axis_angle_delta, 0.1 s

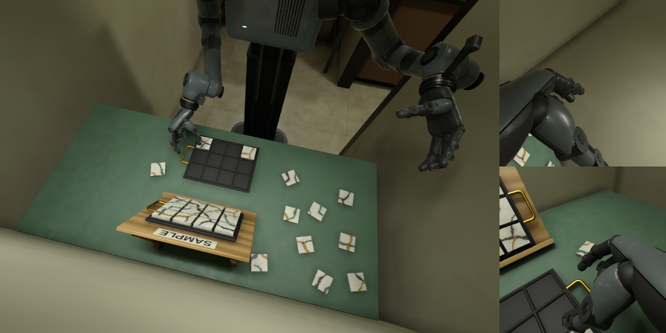R 417 -213 66, 46 40 -79, 58 -81 -7, 42, tips 17 6 124, 27 86 125, 6 44 75, -13 40 67. L 477 361 448, 73 -68 -2, -66 -71 24, 96, tips 17 13 122, 29 -106 123, 6 -107 125, -18 -107 121. Base. Camera 797 70 825, -42 -5 -91, -23 97 5

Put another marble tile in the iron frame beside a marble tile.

right position: 3.3 -4.9 -0.1; rotation: -0.12 0.14 -0.98 11.7; gripper: 4.2; thumb: 0.0 0.0 0.0; index: 0.0 0.0 0.0; middle: 0.0 0.0 0.0; ring: 0.0 0.0 0.0
left position: 0.0 0.0 0.0
base: 0.0 0.0 0.0
